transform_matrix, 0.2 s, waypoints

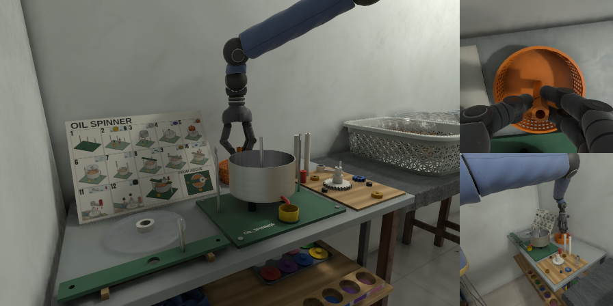R 967 -231 101, 0 0 -100, -53 -85 0, 8, tips 0 -15 176, 15 14 177, -15 17 177. Base. Camera 348 505 353, 65 -72 -25, -75 -66 -4
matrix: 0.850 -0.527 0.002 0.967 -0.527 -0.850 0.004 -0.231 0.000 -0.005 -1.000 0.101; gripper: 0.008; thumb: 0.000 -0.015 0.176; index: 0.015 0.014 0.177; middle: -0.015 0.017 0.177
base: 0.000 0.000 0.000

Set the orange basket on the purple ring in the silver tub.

matrix: 0.850 -0.527 0.003 0.967 -0.527 -0.850 0.004 -0.231 0.000 -0.005 -1.000 0.105; gripper: 0.000; thumb: 0.000 -0.002 0.170; index: 0.015 0.004 0.174; middle: -0.015 0.005 0.173
